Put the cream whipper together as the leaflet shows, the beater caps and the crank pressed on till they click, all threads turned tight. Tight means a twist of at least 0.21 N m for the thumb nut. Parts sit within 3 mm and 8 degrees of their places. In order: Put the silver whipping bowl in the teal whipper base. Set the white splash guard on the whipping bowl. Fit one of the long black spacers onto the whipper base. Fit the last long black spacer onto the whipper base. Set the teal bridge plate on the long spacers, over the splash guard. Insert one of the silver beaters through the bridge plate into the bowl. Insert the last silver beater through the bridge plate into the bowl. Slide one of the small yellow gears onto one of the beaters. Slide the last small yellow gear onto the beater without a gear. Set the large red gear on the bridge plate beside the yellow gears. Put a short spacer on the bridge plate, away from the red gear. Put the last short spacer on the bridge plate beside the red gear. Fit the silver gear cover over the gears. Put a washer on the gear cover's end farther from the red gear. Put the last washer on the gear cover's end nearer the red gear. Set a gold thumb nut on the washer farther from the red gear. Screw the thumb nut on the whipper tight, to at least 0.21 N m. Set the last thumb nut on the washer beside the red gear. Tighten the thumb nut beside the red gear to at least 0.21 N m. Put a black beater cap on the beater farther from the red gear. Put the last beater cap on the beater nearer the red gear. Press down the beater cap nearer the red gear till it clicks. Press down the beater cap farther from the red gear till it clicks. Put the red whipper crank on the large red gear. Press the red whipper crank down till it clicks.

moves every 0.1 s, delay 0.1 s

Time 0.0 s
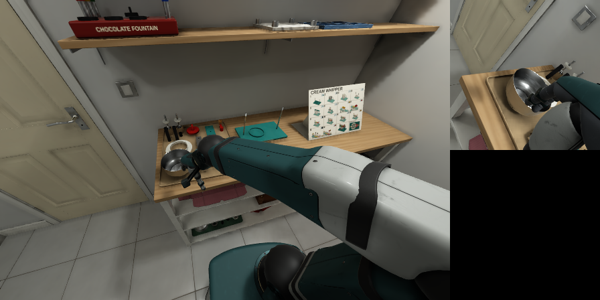C544 R469618329499600499433500574096t515488623i521606624m504606625e548539248 E493544

hold
R500498500
R500494500e500494500
R500488500e500487500
R500483500e500481500
R500478500e500479500
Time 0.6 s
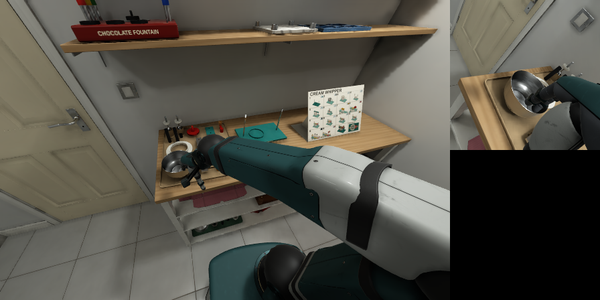C544 R469617329499600500433500574096t515488623i521606624m504606625e548540248 E493544

R500473500e501478499
R500474500e501479499
R500478500e500479499
R500479500e500479500
R500479500e500479500
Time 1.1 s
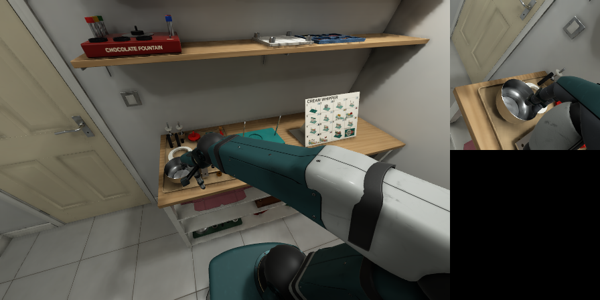C544 R469616329499600499433500574096t515488623i521606624m504606625e549540248 E493544

R501478500e500479500
R500478500e500479500
R500480500e500479500
R500481500e500479500
R500480500e500479500
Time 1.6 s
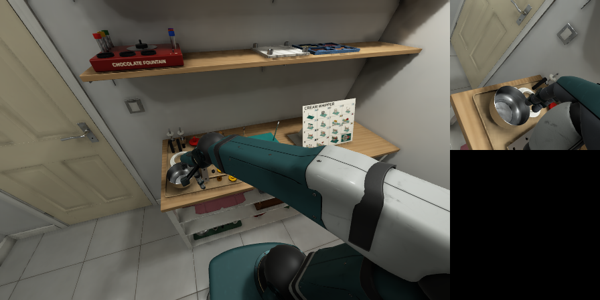C544 R469616329499600499433500574096t515488623i521606624m504606625e549540248 E493544

R500479500e500479500
R500478500e500479500
R500479500e500479500
R500480500e500479500
R500481500e500479500
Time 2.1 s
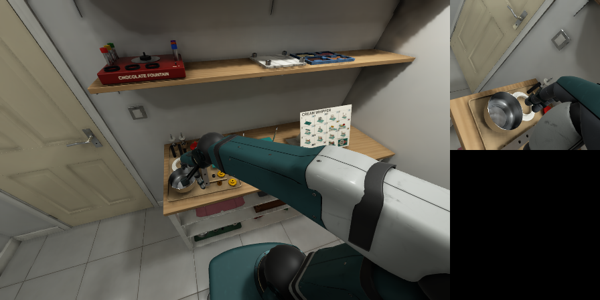C544 R469616329499600499433500574096t515488623i521606624m504606625e549540248 E493544

R500483500e499479501
R501488500e499482501
Re499490501
R500499500
hold
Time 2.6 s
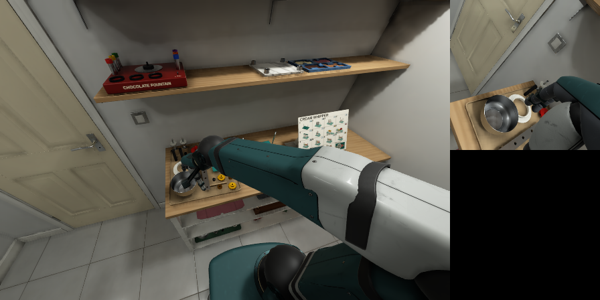C544 R469618329500600499433500574096t515488623i521606624m504606625e548539248 E493544

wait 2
Rt500509501i500491501m500491500
Rt500512501i500488501m500488500
Rt500513501i500487501m500488500
Rt500512500i500489500m500488500
Rt500512500i500489500m500488500
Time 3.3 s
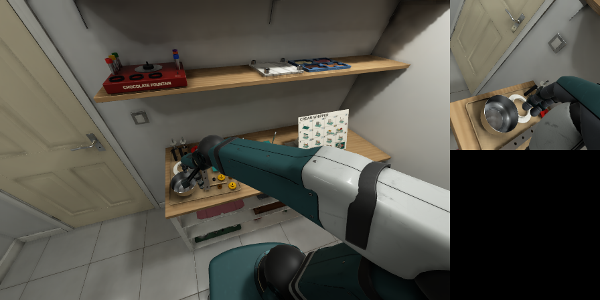C544 R469618329499600499433500574080t515499624i521594626m504595625e548539248 E493544

Rt500512500i500490500m500488500
Rt500512500i500489500m500488500
Rt500511500i500488500m500488500
Rt500509500i500489500m500489500
Rt500507500i500494500m500495500
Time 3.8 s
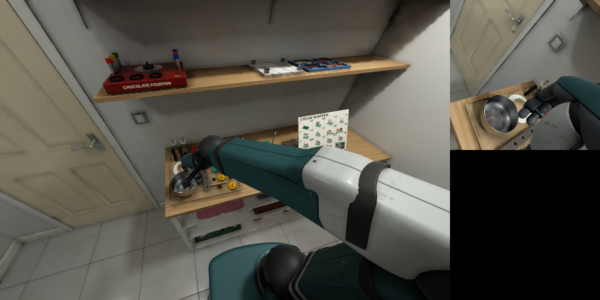C544 R469618329499600499433500574045t515517625i521576626m504577625e548539248 E493544

Rt500502500i500497500m500496500
Ri500498500m500499500
Rt500504499i500496499m500497499
Rt500502500i500499500m500499500
Ri500501500
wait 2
B500500498
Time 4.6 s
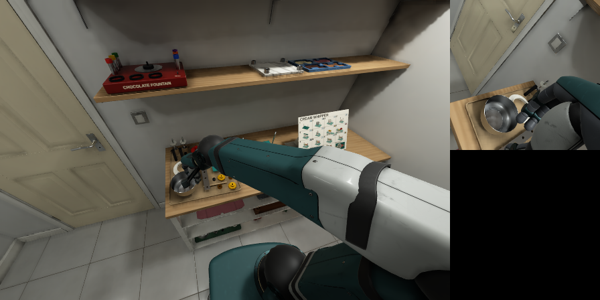C544 R469618329499600499433500574030t515524624i521569626m504569625e548539248 E493544

B500500491
B500500480
B500500468
R501500501 B500500456
B500500446
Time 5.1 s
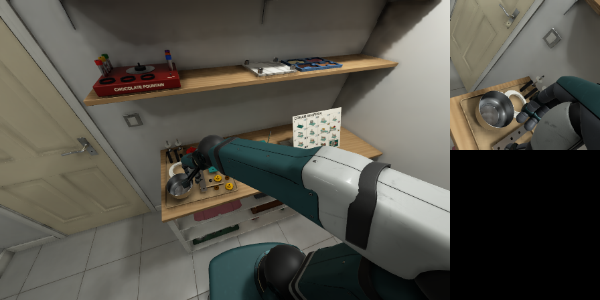C544 R469618329500600500433500574030t515524625i521569626m504569625e548539248 E493544

B500500438
B500500431
B500500426
B500500423
R501499501 B500500421
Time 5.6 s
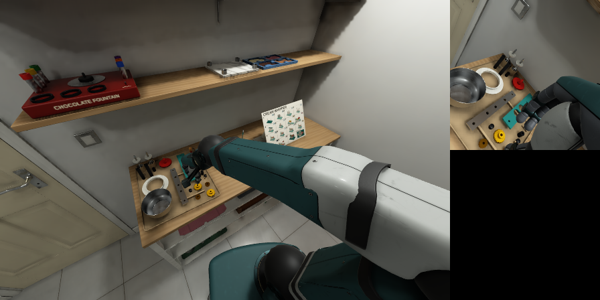C544 R469618329500600500433500574030t515524625i521569626m504569625e548539248 E493544

B500500421
B500500423
R500500500 B500500429
B500500434
B500500442
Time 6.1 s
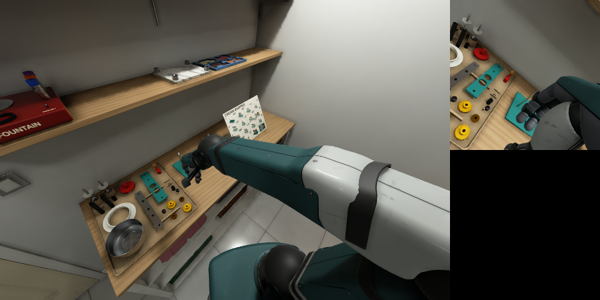C544 R469618329500600500433500574030t515524625i521569626m504569625e548539248 E493544

B500500451
B500500462
R500500499 B500500473
B500500485
B503500495
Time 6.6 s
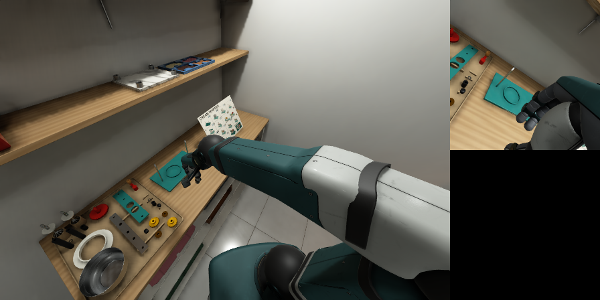C544 R469618329500600499433500574030t515524625i521569626m504569625e548539248 E493544

R500500500 B512500500
B527500501
B541500501
R499501504 B551500502
B557500502
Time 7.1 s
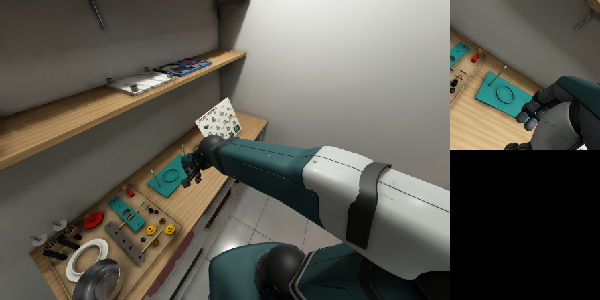C544 R469618329499600500433500574030t515524625i521569626m504569625e548539248 E493544

B560500502
B558500501
B552500501
B542500501
B528500501
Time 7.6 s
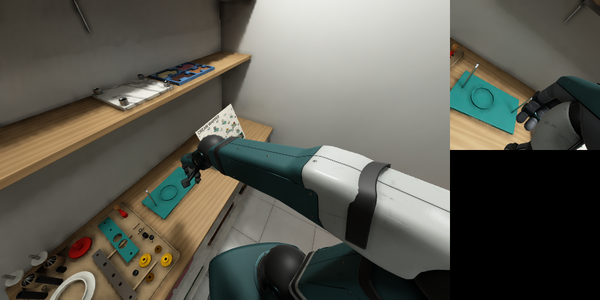C544 R469618328500600499433500574030t515524625i521569626m504569625e548539247 E493544

B513500500
B503500504
B500500512
B500500523
B500500534
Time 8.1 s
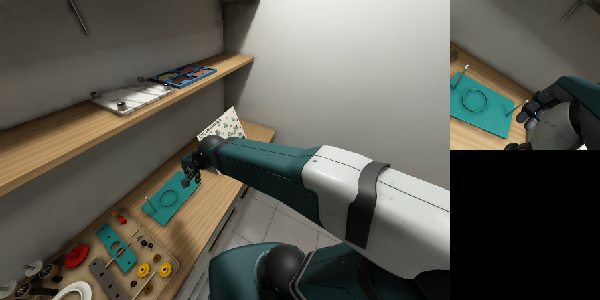C544 R469618329499600500433500574030t515524625i521569626m504569625e548539249 E493544

R500500500 B499500544
B499500553
R500500499 B500500561
B500500568
R499500500 B500500573
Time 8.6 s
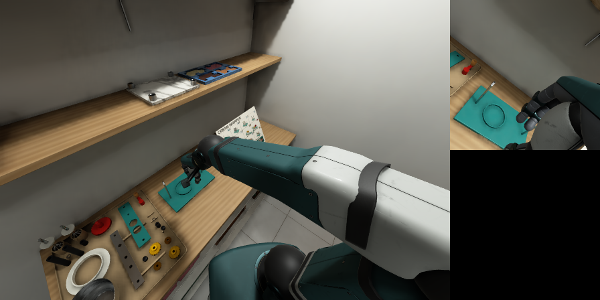C544 R469618329499600499433500574030t515524625i521569626m504569625e548539248 E493544

B500500577
B500500580
B500500581
B500500580
B500500580
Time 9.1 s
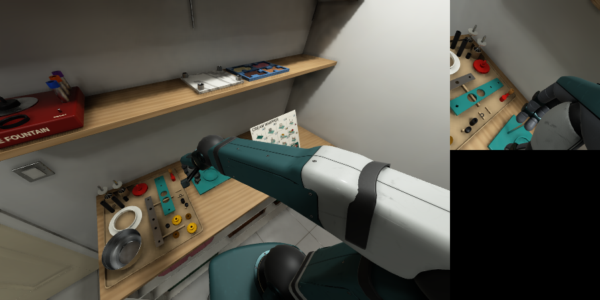C544 R468618328499600499433500574030t515524625i521569626m504569625e548539248 E493544

B500500577
B500500571
B500500565
B500500558
B500500550
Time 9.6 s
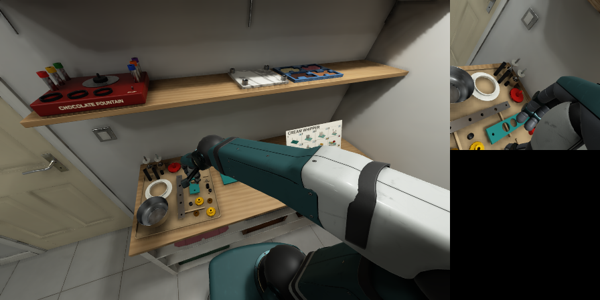C544 R468618328499600499433500574030t515524625i521569626m504569625e548539248 E493544

B500500541
R501500500 B500500532
B500500521
B500500510
R500500501
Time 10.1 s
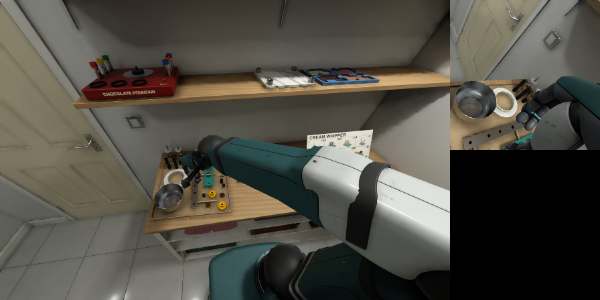C544 R469618329499600499433500574030t515524625i521569626m504569625e548539248 E493544

hold
hold
hold
R491512502502498502500
R481524505505497504500
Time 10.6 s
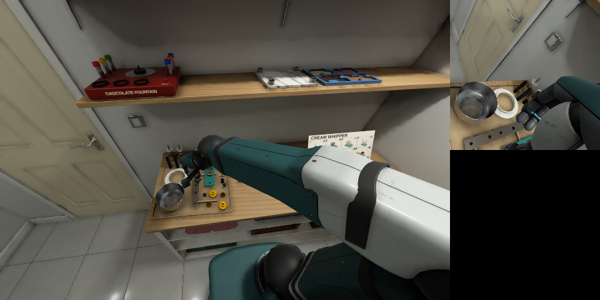C544 R468618329499600500433499574030t515524625i521569626m504569625e548539248 E493544

R474534507507496507500
R471538507508496508500
R470540507509496509500
R469540507509496509500
R469541507509496510500
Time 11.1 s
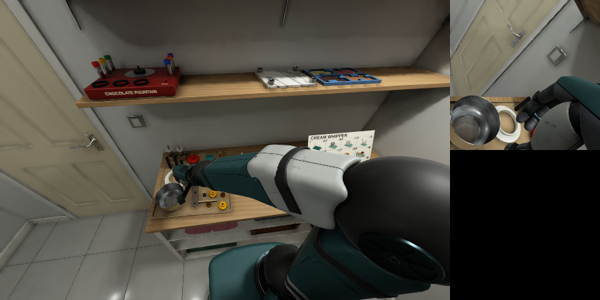C544 R454637333486598512429481568030t515524625i521570626m504569625e537537260 E493544

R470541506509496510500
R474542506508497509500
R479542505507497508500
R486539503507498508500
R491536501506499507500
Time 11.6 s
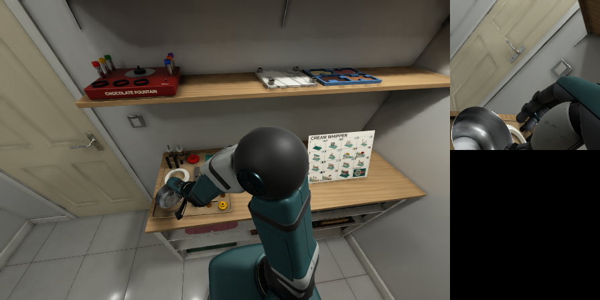C544 R440659337471592525429462559030t515524625i521570626m504569625e513543281 E493544

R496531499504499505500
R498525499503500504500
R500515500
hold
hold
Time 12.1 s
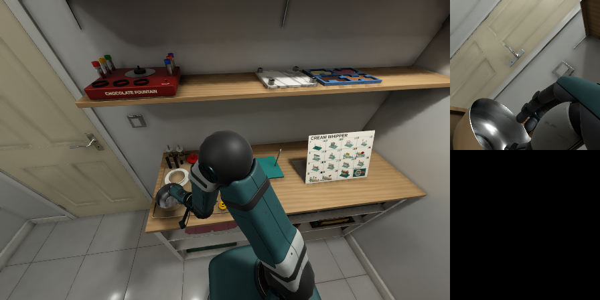C544 R438671337464588530432453556030t515524625i521570626m504569625e498553292 E493544

hold
hold
R504510502500501500500
R508521504
R509527505500502500500
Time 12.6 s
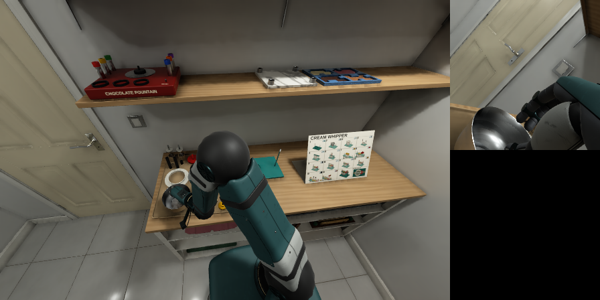C544 R439674338464588530432453557030t515524625i521570626m504569625e497554294 E493544

R509528505500502500500
R507527504
R504525502500501500500
R502520501
R501514500t500498500
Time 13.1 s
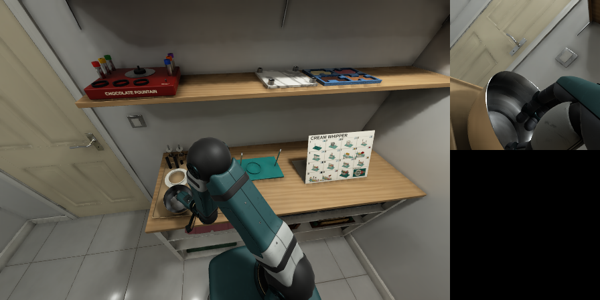C544 R442688340465589531434454559029t515525624i521570626m504569625e489566303 E493544

R501507500
hold
R500500500
hold
Rt500505500i500494500m500495500
hold
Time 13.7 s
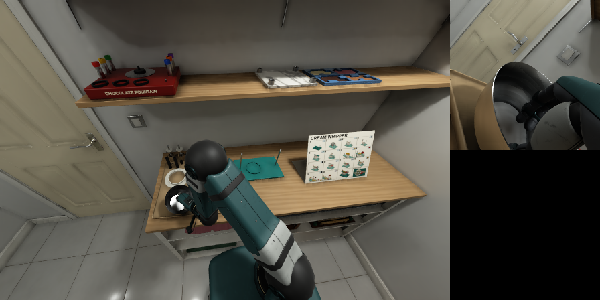C544 R442691340465589531434454559030t515524624i521569626m504569625e487569305 E493544

Rt500505500i500494500m500495500
Rt500504500i500494500m500495500
Rt500504500i500494500m500495500
Rt500504500i500494500m500495500
Rt500504500i500494500m500494500
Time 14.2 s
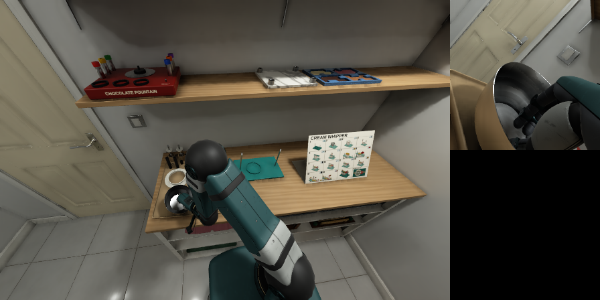C544 R442691340465589531434454559013t515532624i521559626m504560626e487569305 E493544

Rt500504500i500494500m500495500
Rt500504500i500493500m500494500
Rt500504500m500494499
Rt500505500
Rt500505500m500498500
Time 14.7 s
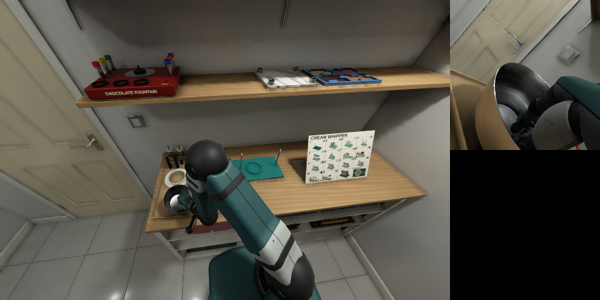C544 R442691340465589531434454559000t516538624i521551626m504552625e487569305 E493544

Rt500505500
Rt501509497i499493497m500497499
Rt501512495i499491496m500496498
Rt500504498i500496498m500498499
Rt501502499i500497499
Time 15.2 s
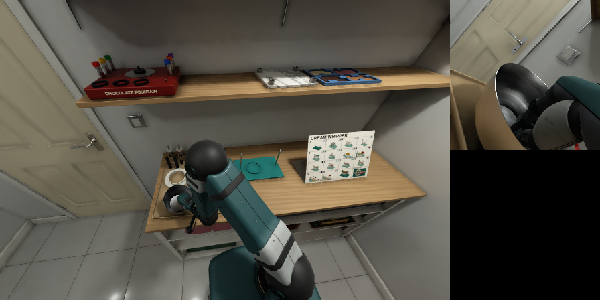C544 R442691340465589531434454559000t515542624i521551625m504549625e487569305 E493544

Rt500502499
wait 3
Ri500497499
hold
hold
R500488500
R501474500
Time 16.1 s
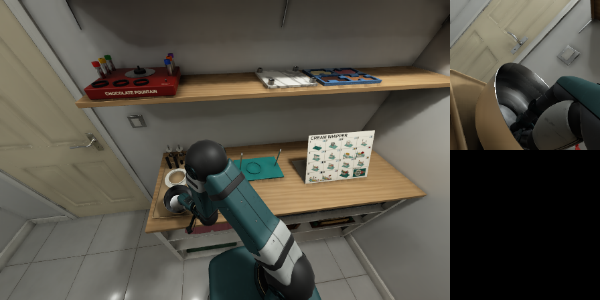C544 R442691340465589531434454559000t515541624i522551626m504549625e487569305 E493544

R503460502
R506452504500502500500
R511449508500503501500
R515449513500505500500
R521452519500507500500
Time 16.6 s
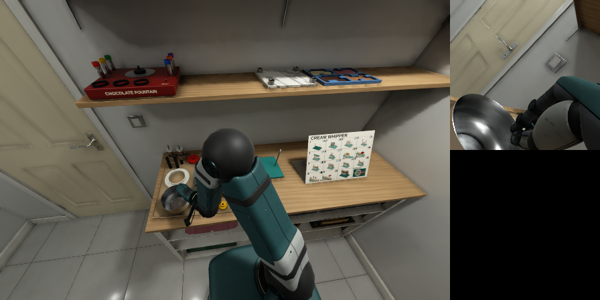C544 R445670342466588532436453561000t515541624i522551626m504549625e502552294 E493544

R527457524500508500500
R532463529500510500500t501503499i499497499
R535468532500511500500
R537471534501512500500
R539472534501512499500
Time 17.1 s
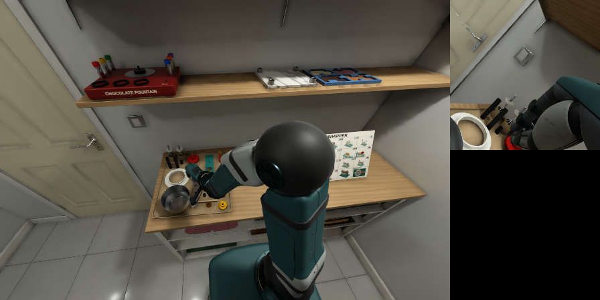C544 R459648354471588537446453570000t515541624i521551626m504549625e522540280 E493544

R541474533500512499500
R542476533500512499500
R545478532501513500500
R548480530501513500500
R550483528500513499500
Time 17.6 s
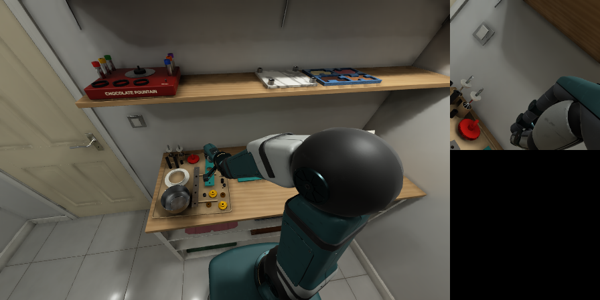C544 R480634371479588542463453580000t515541624i521551626m504549625e531538272 E493544

R552486525500513499500
R554489523500513499500
R555493520501513499500
R557498517501513500500
R558503515500513500500t500503499
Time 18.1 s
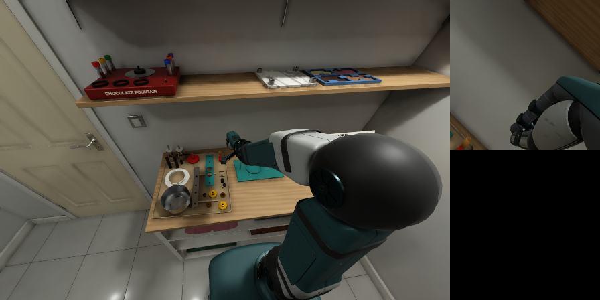C544 R507627383490588546482453587000t515541624i521551626m504549625e535537270 E493544

R556514514500513499500
R552525513500511499500
R543537511500509499500i500498499
R536546508501508499500
R528552506501506500500
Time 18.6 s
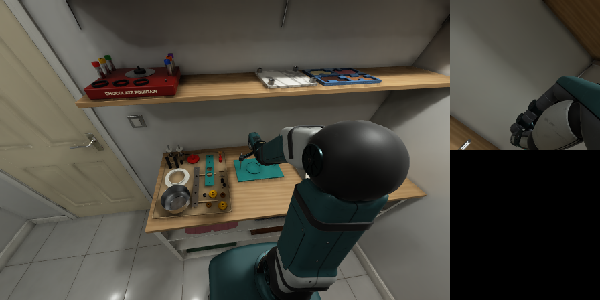C544 R533637390500589546500454589000t515541624i521551626m504549625e537539280 E493544

R521554505500504500500
R514554503500503499500
R510551501
R506545501500501500500
R504539500i499497499
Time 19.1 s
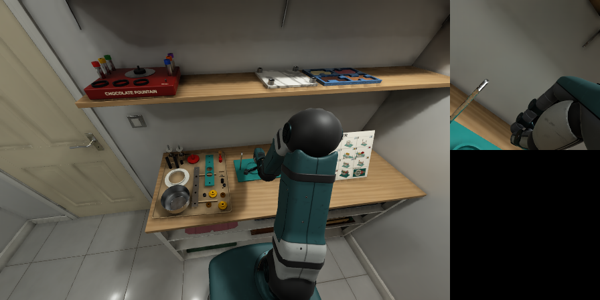C544 R542664392504588547506453588000t515541624i522551625m504549625e540551307 E493544

R502531500t501504499
R501523500
R501513500
hold
R500500500t501503499i500497499
